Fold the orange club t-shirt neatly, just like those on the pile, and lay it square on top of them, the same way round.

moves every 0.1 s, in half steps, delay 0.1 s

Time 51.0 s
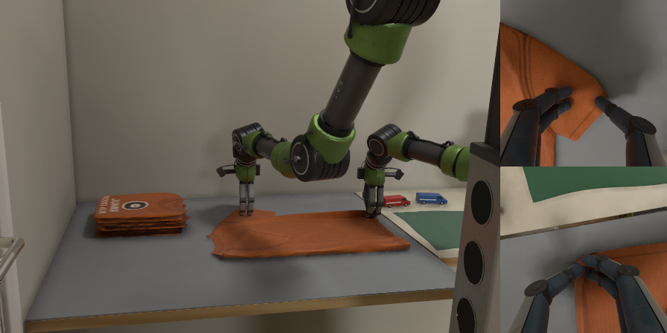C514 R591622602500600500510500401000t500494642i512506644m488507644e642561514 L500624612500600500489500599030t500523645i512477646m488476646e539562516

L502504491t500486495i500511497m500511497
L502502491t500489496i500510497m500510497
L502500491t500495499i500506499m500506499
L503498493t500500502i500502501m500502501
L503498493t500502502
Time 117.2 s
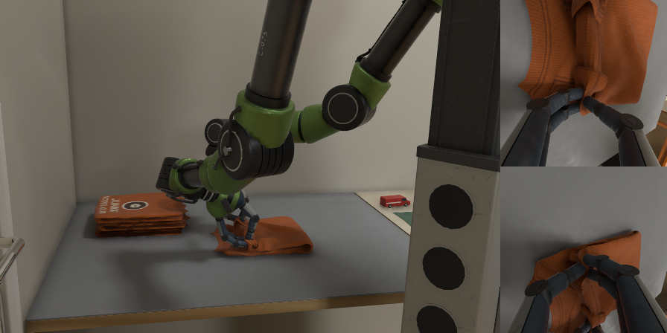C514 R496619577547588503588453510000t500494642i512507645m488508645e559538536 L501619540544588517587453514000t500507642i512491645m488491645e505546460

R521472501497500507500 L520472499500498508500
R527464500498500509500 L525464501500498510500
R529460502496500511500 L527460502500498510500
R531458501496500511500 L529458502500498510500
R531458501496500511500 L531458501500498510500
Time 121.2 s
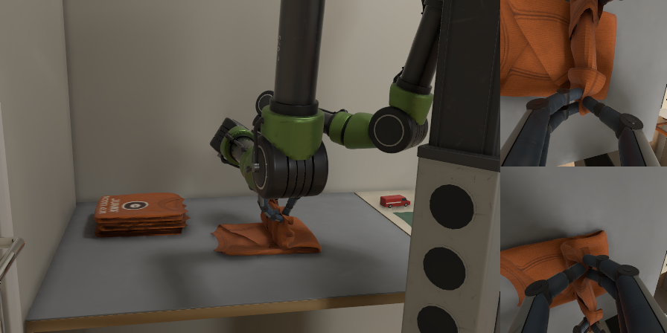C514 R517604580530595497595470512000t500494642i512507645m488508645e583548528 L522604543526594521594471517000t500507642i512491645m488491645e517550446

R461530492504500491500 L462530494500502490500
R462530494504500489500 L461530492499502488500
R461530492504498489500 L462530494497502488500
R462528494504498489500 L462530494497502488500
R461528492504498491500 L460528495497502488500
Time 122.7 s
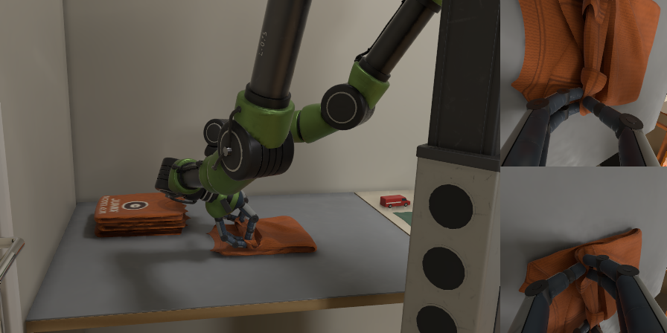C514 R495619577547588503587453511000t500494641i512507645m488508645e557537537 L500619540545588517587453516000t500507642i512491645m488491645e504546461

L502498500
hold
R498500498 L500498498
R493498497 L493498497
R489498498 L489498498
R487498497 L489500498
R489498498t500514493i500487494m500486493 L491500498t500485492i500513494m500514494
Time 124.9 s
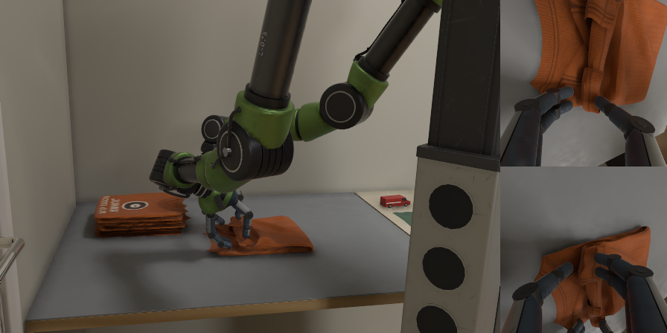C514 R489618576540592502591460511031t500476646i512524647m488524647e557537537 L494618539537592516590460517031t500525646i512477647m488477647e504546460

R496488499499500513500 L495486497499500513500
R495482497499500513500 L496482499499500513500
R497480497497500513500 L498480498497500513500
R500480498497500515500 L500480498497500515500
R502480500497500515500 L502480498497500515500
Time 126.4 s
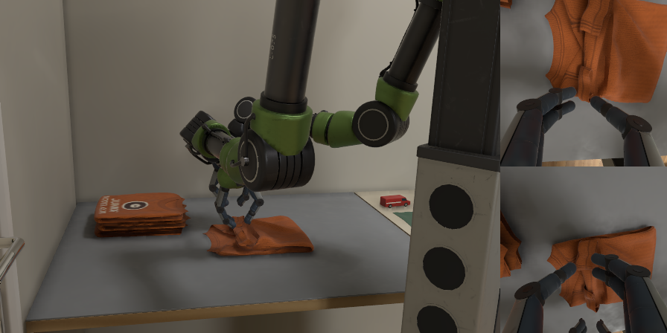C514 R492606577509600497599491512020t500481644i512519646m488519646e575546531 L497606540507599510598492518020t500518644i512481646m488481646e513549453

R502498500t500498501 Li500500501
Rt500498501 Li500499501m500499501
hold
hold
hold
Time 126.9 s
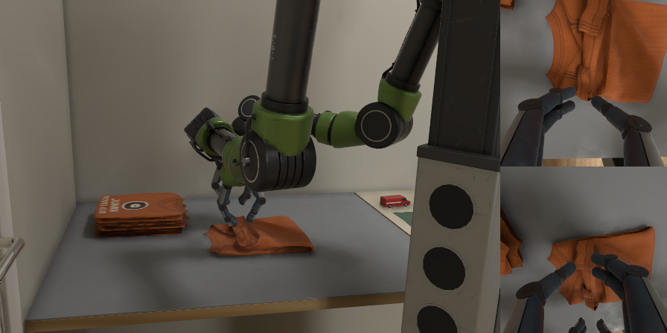C514 R493606577507600496599493512022t500480645i512519647m488519647e576546530 L498606540505599510598493518022t500520645i512481647m488481647e513549452

R502498498
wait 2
R510498500498500502500 L511500502499500504500i500501500m500501500
R521500501499500504500t500501500i500499500m500499500 L522500505498500509500
R535502502498500509500 L537502508497500515500t500497499i500503499m500503499
R544504504499498513500 L545502510498502519500t500498500i500502500m500502500
R553506506497498515500t500504499i500497499m500497499 L554506512497500523500t500497499i500503499m500503499
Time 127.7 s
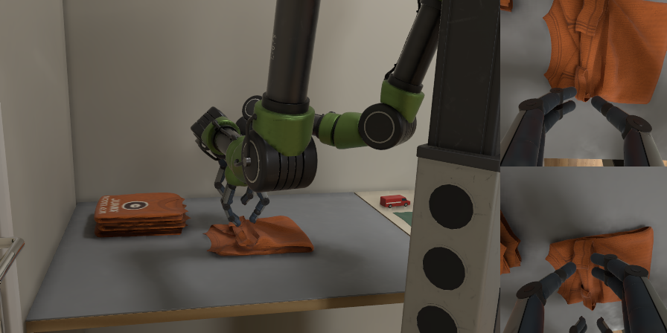C514 R495606577505600495599495512021t500481645i512518647m488518647e579547529 L501606541501600509598497518021t500519645i512482647m488482646e514549452

R557510506497498515500t500502500i500497500m500498500 L556508514496500526500t500499500i500501500m500501500
R555512506497498515500t500503499i500497499m500497499 L555512514496500526500t500498499i500502499m500502499
R549514507499498513500t500501500i500499500m500499500 L550514513497500523500t500499501i500501501m500501501
R542516505498500511500t500502499i500498499m500498499 L543516511498500519500t500498500i500502500m500502500
R534518505498500509500t500499500i500501500m500501500 L535518508497500515500t500493497i500506498m500506498
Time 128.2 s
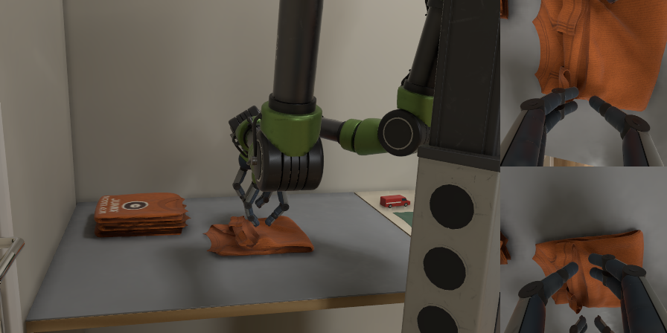C514 R507608579494600494599507514014t500484645i512515646m488516646e590549523 L512608544482598505597517517015t500516645i512485646m488485646e518549452

R525520501499500506500t500502500i500498500m500498500 L526518504498500511500t500499500i500501500m500501500
R516522500499500504500t500505499i500496499m500496499 L517520502t500502502i500498501m500498501
R508524498t500507497i500494498m500494498 L508524500
R504524499t500498501i500501501m500501501 L502526500500500502500t500502501
R502528500t500495502 L500530498
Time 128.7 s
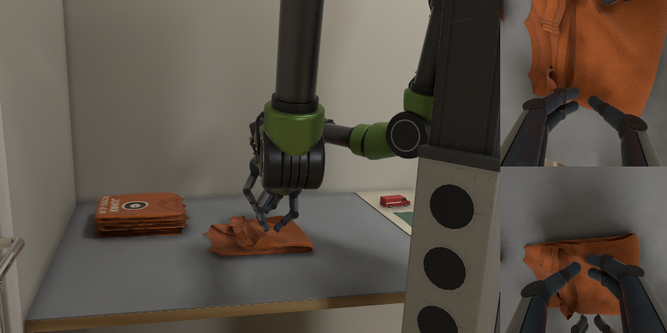C514 R511612579490599492598511514006t500489643i512512645m488512645e592550522 L517612545476597504596523517013t500516645i512485646m488485646e518549454

R500532498 L502532498
R500532498 L502532498
R500530498i500501500 L502530498
R502526498 L500526498
R502520498 L500520498
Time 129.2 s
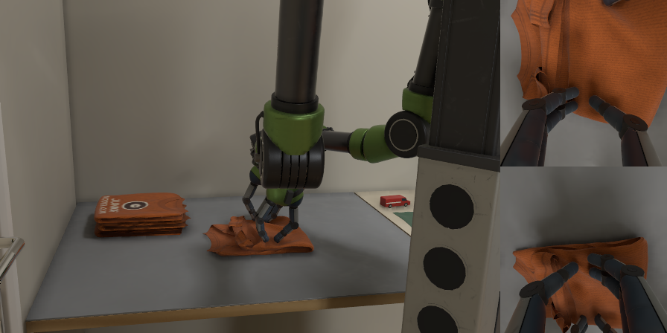C514 R511620579490599492598511514013t500484645i512515647m488514647e591549523 L517620545475597504596524517014t500516646i512485647m488485647e518549454

R502512498
L502506498
Ri500501500m500501500
hold
hold
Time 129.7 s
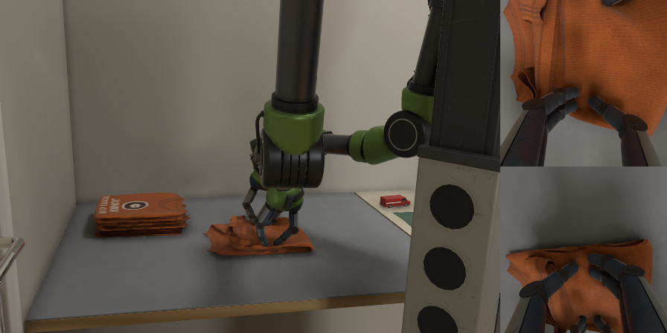C514 R511622579490599493598511514013t500484645i512514646m488514647e591549523 L517622545475597504596524517013t500515645i512485647m488485647e518549455

Lt500502501
L500500498
Rt500499500i500502500m500503500 Lt500503501i500499500m500499500
R498500498t500497500i500504501m500505500 L497500497500500498500t500505501i500498500m500498500
R495500497502500498500m500504500 L495500497501500494500t500504501i500499500m500499500
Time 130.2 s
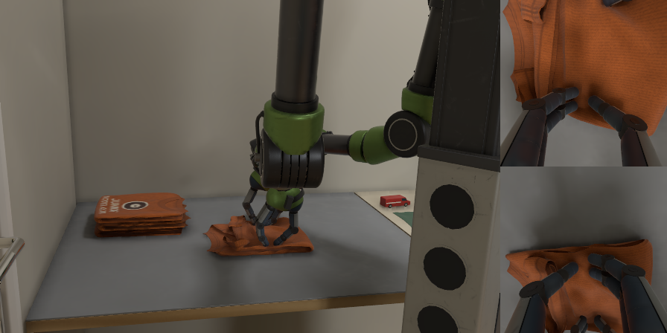C514 R511622579490599493598511514014t500484645i512515646m488515646e591549523 L517622545475597504596524517014t500516645i512484647m488484647e518549455

R493500497501500496500t500494501i500508501m500507501 L491502498502500491500t500509501i500496500m500496500
R491500498501500496500t500496501i500506501m500505501 L491502496502500491500t500506501i500499500m500499500
R491500498501500496500t500492500i500510500m500509500 L491502496502500491500t500511500i500494500m500494500
R491500496t500495500i500506501m500506501 L491502496500500492500t500508501i500498500m500497500
R491500496502500498500t500491499i500511500m500510500 L491502496501500494500t500512500i500493500m500491500
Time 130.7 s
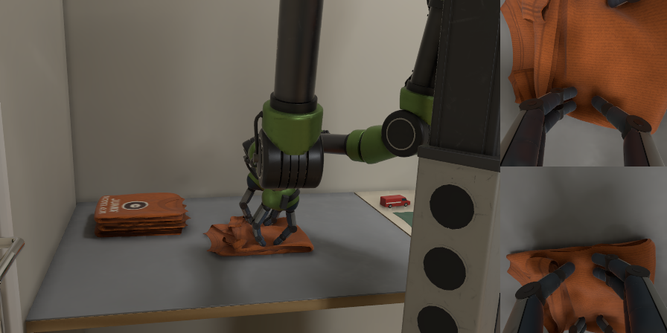C514 R510622579492599493599509514026t500478646i512521646m488521646e590549524 L515622545480598506597518518022t500521645i512482647m488482646e518549454

R491500498502500498500t500493500i500508501 L491502496501500494500t500508501i500497500m500494500
R491500498t500489500i500512500m500511500 L491502496t500513500i500493500m500489500
R491500498500500498500t500493500i500510500m500509500 L491502496501500496500t500509500i500496500m500494500
R493500495500500498500t500494500i500510500m500509500 L493502495t500512500i500493500m500495500
R493500495t500496500i500509500m500508500 L493502495501500496500
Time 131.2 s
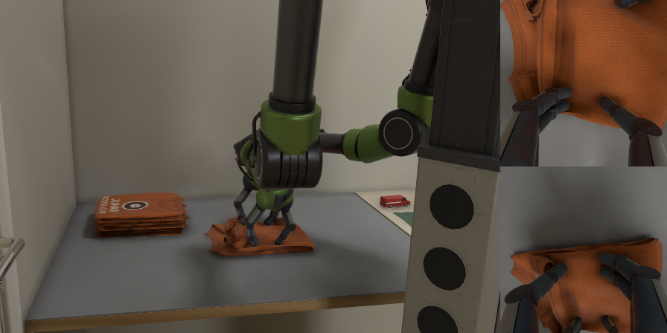C514 R508622579494600494599507514050t500466645i512533646m488534646e588549525 L513622545485599506598513518044t500533645i512474647m488471646e517549454

R493500497500500498500t500499500i500503500m500502500 L493500495t500510500i500494500m500497500
R491500498t500502500i500499500m500498500 L491502496499500496500i500495500m500497500
R491500498t500501500i500499500m500499500 L491502496t500507500i500495500m500495500
R491500498502500500500t500504499i500497500m500497500 L491502496500500498500t500506501i500496500m500494500
R491500498t500502500 L491500496502500498500t500506501i500495500m500491500
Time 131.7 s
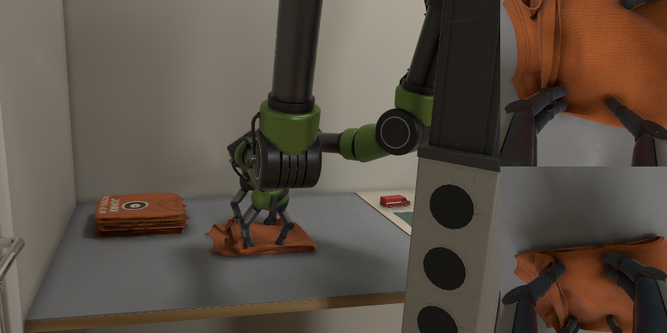C514 R506622579496600494599505514054t500465645i512536646m488537646e587549526 L511622544488599506598511518058t500542645i512466647m488467646e516549454

R491500496t500500501i500499500m500498500 L493500495i500496500
R491500496500500498500t500492501i500505501m500504501 L493502497t500505500i500495500
R491500496t500496501i500501501m500500501 L493502497500502498500i500495500m500496500
R491500498t500490500i500508501m500507501 L491502496t500505500i500495500m500496500
R493500497t500496500i500503500m500502500 L491500496
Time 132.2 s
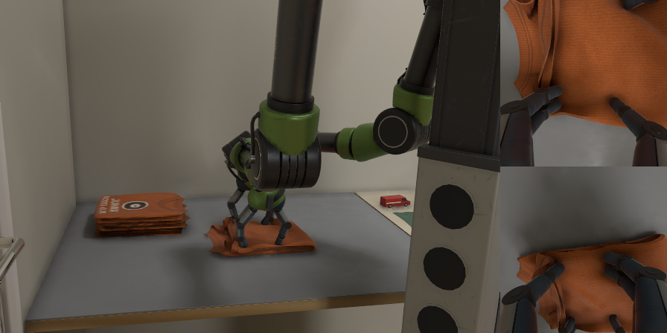C514 R504622578497600494599504514059t500462646i512538647m488538647e585548527 L509622544490599507598509517071t500547645i512459647m488459646e516549454

R493498497t500489499i500510499m500509499 L491500496500500500500t500505500i500495500m500496500
R493500497t500494500i500505500m500504500 L491500496t500503500
R491500496t500487499i500512499m500511499 L491500496500500500500t500504500i500495500m500494500
R491500496500500500500t500496500i500507500m500506500 L491500498t500502500m500496500
R491500498t500495500i500513499m500511499 L491502498500500498500t500504500i500495500m500495500
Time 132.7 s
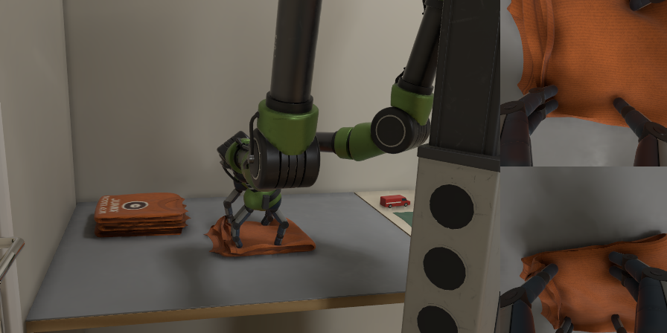C514 R502622578497600494599504514081t500450645i512548646m488548646e584548528 L507622544491599507598508517084t500554645i512453647m488453646e515549454

R491500498t500500501i500509499m500507499 L491502498t500501500i500497500
R493500497t500496500i500511499m500510499 L491500496t500504500i500495500m500495500
R493500495t500498500i500507500m500506500 L491500496t500501501i500497500m500497500
R493498495502500500500t500495500i500508500m500507500 L491500496t500504501i500494500m500494500
R491498498t500497500i500505500m500504500 L493500497500500500500t500501501i500497500m500497500
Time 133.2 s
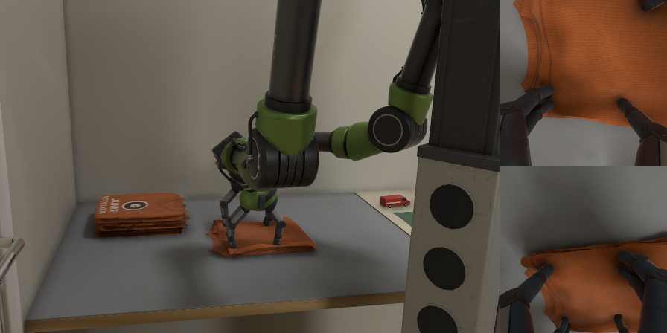C514 R500622578497600494599503514095t500447646i512559646m488559646e583548528 L505622544492599507598506517094t500559645i512448647m488449646e515549455

R491500498t500495500i500506500m500505500 L493500497t500503500i500494500m500493500
R491500498500500500500i500504500m500503500 L491500498i500497500m500496500
R493500497t500494500i500505500m500504500 L491502498t500504500i500494500m500494500
R493498497t500496500i500503500 L491500498502500500500t500502500i500497500m500497500
R493500497t500495499i500504499m500504500 L491500496t500504500i500495500m500495500
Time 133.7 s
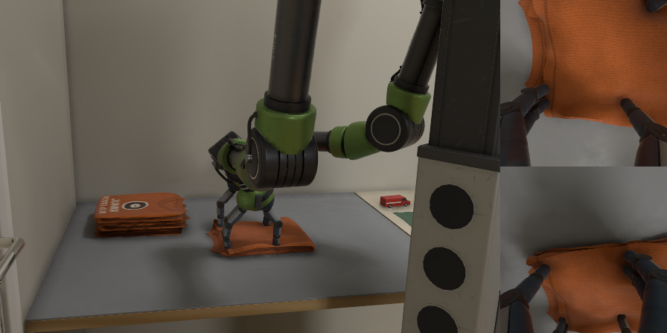C514 R498622577498600494599503514108t500440646i512566646m488565646e582547529 L504622543493599507598506517106t500564645i512442647m488442647e514549455

R493500497t500496500i500502500 L491500496t500502500i500497500m500497500
R491500498t500495500i500504500m500503501 L493500497t500504500i500494500m500494500
R491498496500500500500t500497500i500501500m500501501 L493500497t500501501i500497500m500497500
R491498496t500495500i500503500m500503500 L491500498t500504501i500495500m500495500
R493500497m500502500 L491500498500500500500
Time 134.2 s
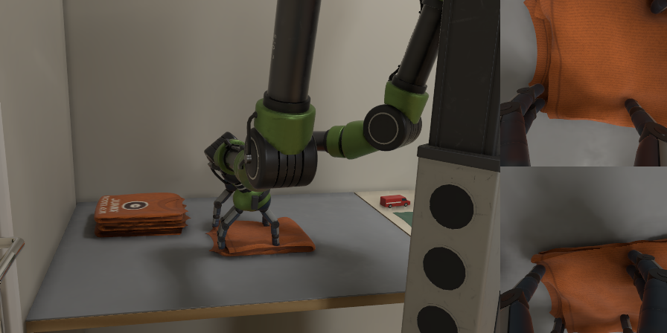C514 R496622577498600494599502514121t500433646i512571646m488571646e580547529 L502622543493599508598505517120t500571645i512434647m488434647e514549455

R493500497500500500500i500501501m500501500 L493500497
Ri500499501m500499501 Lt500499500
R500494498t500502500i500497501 L500496498t500498500
R502490500t500505501i500493502m500494502 L502492498t500497501
R502480500t500509503i500491503m500491503 L502482498t500496501
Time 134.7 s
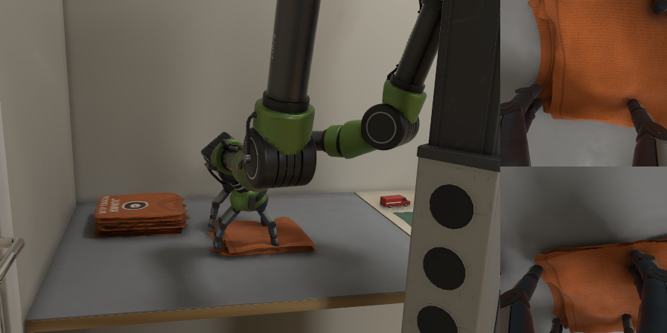C514 R495622577499600494599502514126t500430646i512573646m488573646e579547530 L501622543494599508598505517126t500574645i512431647m488431647e514549455

R500470500t500508502i500492502m500492502 L502470498
R500460498t500504501i500496501m500496501 L500460500t500497500
R502452498t500500499i500499500m500499500 L500452500t500499500
R502452498t500491498i500505498m500504498 L502452500
R502456498 L502456498
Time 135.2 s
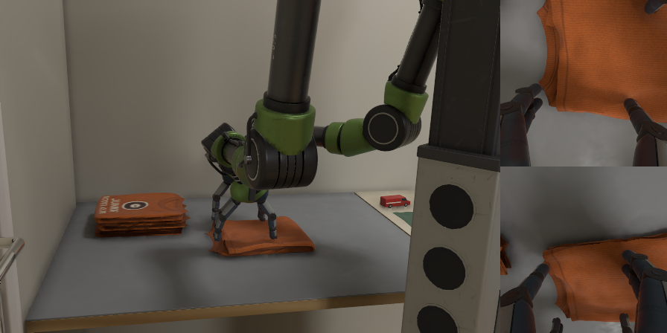C514 R495614577498600494599502514110t500438647i512565648m488565648e581547529 L500614543493599508598505517121t500570646i512431647m488431647e514549453

R502468498 L502468498
hold
hold
hold
hold
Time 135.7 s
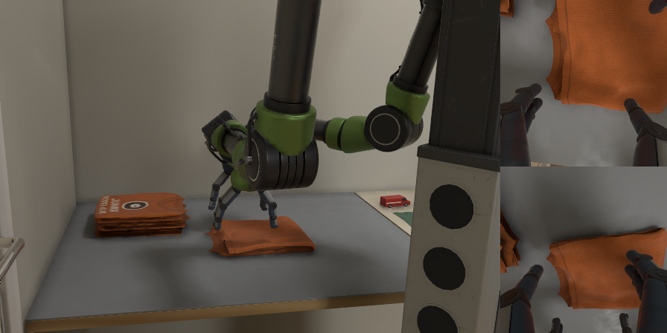C514 R495609577498600494599502514122t500430646i512569646m488569647e581547528 L501609543493599508598505517122t500570646i512431647m488431647e514549453

hold
Rt500501500i500499500 L500500498t500499500
R498500498t500504501i500495501m500496501 L500500498500500498500t500495501i500503501m500504501
R496502499502500498500t500502500i500496500m500497500 L497502497t500498500i500503500m500503500
R493502497t500503499i500495500m500495500 L495502497t500497500i500504500m500505500
R493504497501500496500t500503499i500496500 L495504497500500498500t500497499i500503499
R493504497501500496500t500504500i500496500m500496500 L493504495501500496500i500503499m500504499
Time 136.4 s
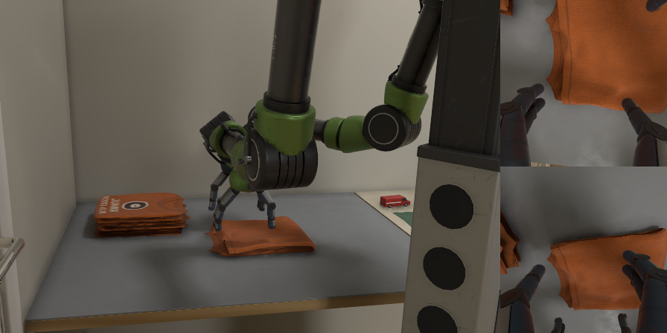C514 R494610577500600495599501514112t500435646i512563647m488564647e580547529 L500610542494600507598504517112t500565646i512436647m488437647e514549454

R493504497501500496500t500505500i500496500m500496500 L493504495t500496500i500504500m500504500
R491504498501500496500t500505500i500496500m500496500 L493504495t500495500i500505500m500505500
R491504498t500504500i500495500m500496500 L493504495500498498500i500505500m500505500
R491504498501500496500t500504500i500495500m500496500 L493504495499500496500t500496500i500505500m500505500
R493504497501500496500t500504500i500495500m500496500 L493504495t500496500i500505500m500505500
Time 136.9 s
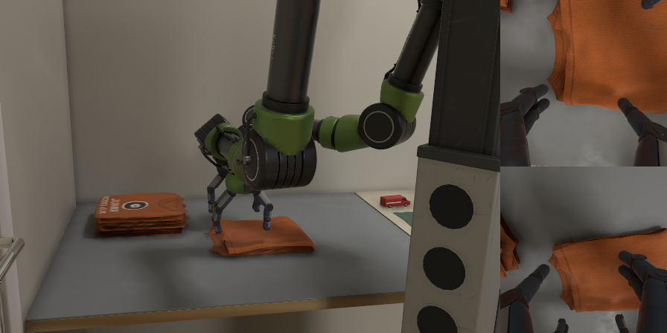C514 R493611577503600495599498514099t500441646i512556647m488558647e577546530 L498611542497600508598502518099t500559646i512442647m488444647e513549454

R491504498501500496500t500504500i500495500m500496500 L493506495501500496500t500496500i500505500m500505500
R491504496t500504500i500495500m500496500 L493506495t500496500i500505500m500505500
R491504496501500496500t500504500i500495500m500495500 L493504495501498496500t500496500i500505500m500505500
R493504497t500504500i500496500m500495500 L495504495t500496500i500505500m500504500
R493504497501500496500t500505500i500495500m500495500 L495504495499500496500t500496500i500505500m500505500
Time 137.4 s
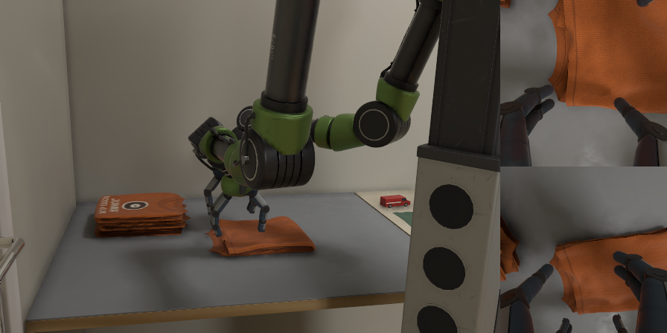C514 R491612576506600496599494514086t500447646i512549647m488551647e575545531 L496612541500600508598499518086t500553646i512450647m488451646e513549454

R493504497501500496500t500505500i500496500m500495500 L493506495t500496500i500505500m500504500
R491504498t500505500i500495500m500495500 L493504495501500496500t500495500i500505500m500505500
R491504498501500496500t500505500i500496500m500495500 L493504495t500495500i500505500m500504500
R491506498503500495500t500505500i500495500m500495500 L495504495501500496500t500495500i500505500m500505500
R491504498t500505500i500495500m500495500 L495506495t500495500i500505500m500505500
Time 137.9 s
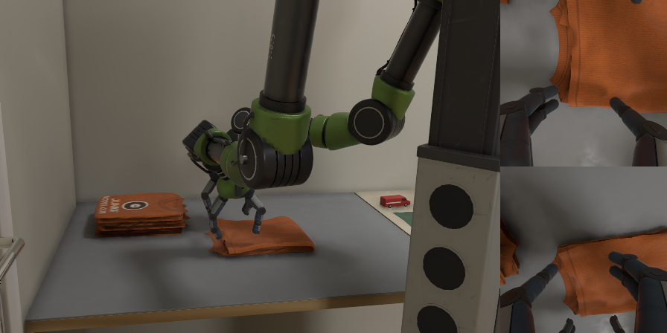C514 R489614576510599497599491514072t500455646i512543647m488544647e572544532 L495614540503600508598496518072t500546646i512457647m488457646e512548454

R491504498502500498500t500505500i500495500m500495500 L493506495499500496500t500495500i500505500m500505500
R493504497501500496500t500505500i500496500m500495500 L493506495t500495500i500504500m500504500
R493504497m500497500 L493504495500500498500t500495500i500505500m500505500
R493504497501500496500t500512498i500491499m500491499 L493504495502500498500t500495500i500504500m500505500
R493504497501500496500t500505500i500495500m500495500 L493504495501500496500t500495500i500505500m500505500
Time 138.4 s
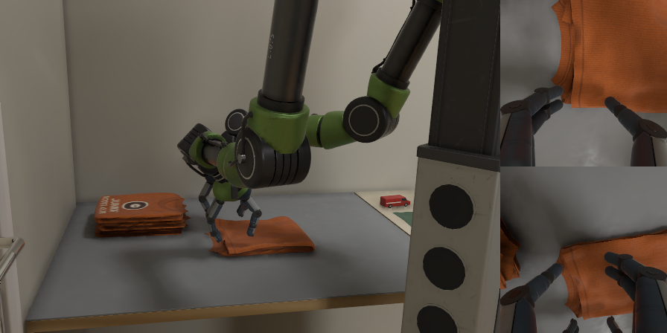C514 R487615576512599498598488514056t500463645i512536646m488537646e569543533 L493615540505600508598494518058t500538646i512464647m488464646e511548455

R491504498t500504500i500495500m500495500 L495504495t500495500i500505500m500504500
R493504497502500498500t500505500i500496500m500496500 L495504495i500503500
R493502497502500498500t500514497i500490498m500490498 L495502497500500498500t500488498i500509499m500509499
R498502498t500501500i500499500m500499500 L497502497t500498500i500502500m500501500
R500506498t500507499i500493499m500493499 L500506498t500490498i500509499m500508499
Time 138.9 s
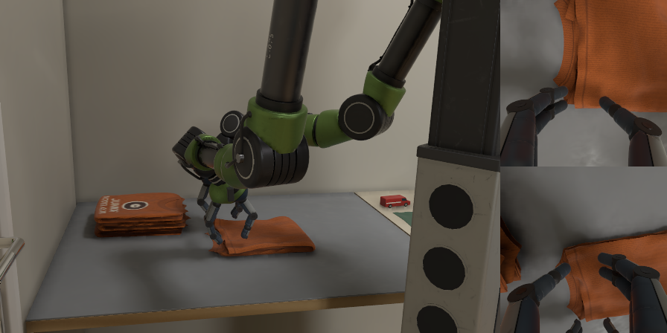C514 R485616576515599498598486514035t500475644i512527645m488528646e567542534 L492616539507599508598491518040t500529645i512472646m488471646e510548456

R500512500t500495502i500502501m500501501 L502512498t500502500i500499500m500500501
R500516500t500496501m500501501 L502518500
R502520500 L502522500t500504501
R502524498 L502522500m500499500
R502522500 L502522498
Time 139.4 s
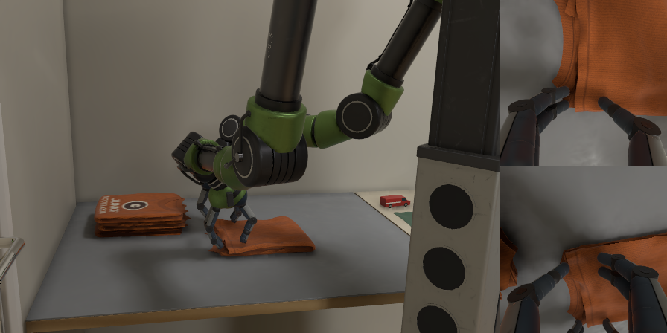C514 R485619576515599498598486514041t500470645i512528646m488528647e566542535 L492619539507599508598491518042t500530645i512471646m488472647e510548456

R502520498 L502520498
R502516500500500500500 L502516498
R502512498 L500512500
hold
R502504498
